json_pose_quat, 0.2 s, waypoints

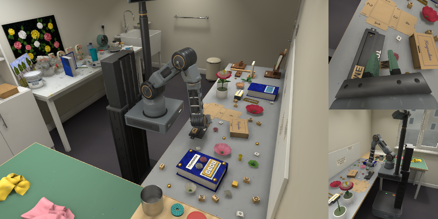R 367 81 892, -1 83 -56, 89 26 37, 25. Base. Camera 653 -1017 1677, -39 76 -53, 90 43 -5
{"arm": {"position": [0.367, 0.081, 0.892], "rotation": [0.248, -0.460, -0.754, -0.399], "gripper": 0.025}, "base": [0.000, 0.000, 0.000]}

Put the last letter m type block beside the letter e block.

{"arm": {"position": [0.331, 0.080, 0.890], "rotation": [0.282, -0.557, -0.667, -0.407], "gripper": 0.020}}
